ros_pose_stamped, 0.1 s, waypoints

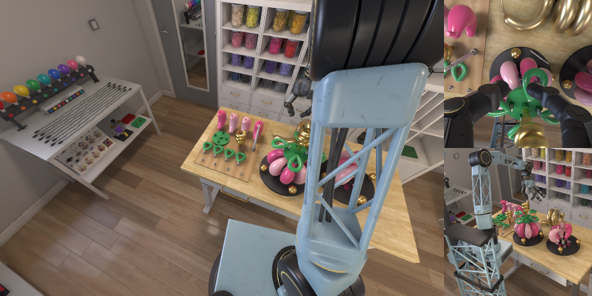R 675 13 331, 0 -5 -100, 0 -100 5, 24, tips 0 -25 176, 30 124 157, 0 22 178, -30 122 159. Base. Camera 13 220 849, 59 14 -79, 22 -97 0
pose: {position: {x: 0.6751, y: 0.0132, z: 0.3314}, orientation: {x: 1.000, y: -0.002, z: 0.002, w: 0.024}}
gripper: {position: 0.0237}
thumb: {thumb_x: 0.0000, thumb_y: -0.0247, thumb_z: 0.1757}
index: {index_x: 0.0303, index_y: 0.1244, index_z: 0.1569}
middle: {middle_x: 0.0000, middle_y: 0.0223, middle_z: 0.1783}
ring: {ring_x: -0.0303, ring_y: 0.1224, ring_z: 0.1591}
base: {forward: 0.0000, left: 0.0000, turn_left: 0.000}

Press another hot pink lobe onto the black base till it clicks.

pose: {position: {x: 0.6962, y: 0.0654, z: 0.3233}, orientation: {x: 0.983, y: 0.181, z: 0.005, w: 0.019}}
gripper: {position: 0.0234}
thumb: {thumb_x: 0.0000, thumb_y: -0.0248, thumb_z: 0.1757}
index: {index_x: 0.0303, index_y: 0.1241, index_z: 0.1571}
middle: {middle_x: 0.0000, middle_y: 0.0215, middle_z: 0.1777}
ring: {ring_x: -0.0303, ring_y: 0.1249, ring_z: 0.1566}
base: {forward: -0.0001, left: 0.0000, turn_left: 0.001}
